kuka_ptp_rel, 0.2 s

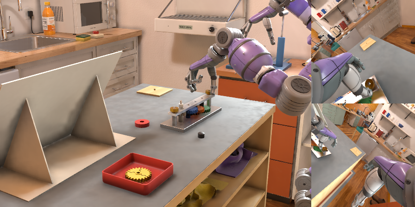R joints 156 17 -80 126 -87 99 -71, 353 38 215, 0 0 -100, 100 0 0, 96, tips 15 -12 123, 21 106 124, 4 106 125, -13 107 122. L joints 70 61 -17 115 67 -86 16, 513 295 75, 0 1 -100, -96 29 0, 61, tips 16 -6 125, 23 -82 125, 6 -82 125, -10 -41 66. Torso joints 353. Base. Camera 209 1703 489, 31 -90 -31, -95 -32 -1

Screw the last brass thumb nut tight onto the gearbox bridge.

L: PTP_REL {A1 0.81, A2 -0.53, A3 -0.44, A4 -1.21, A5 -0.18, A6 -0.10, A7 -0.78}
L: GRIP(46.5)
L: SET_thumb({thumb_x -0.3, thumb_y -2.3, thumb_z -0.1})
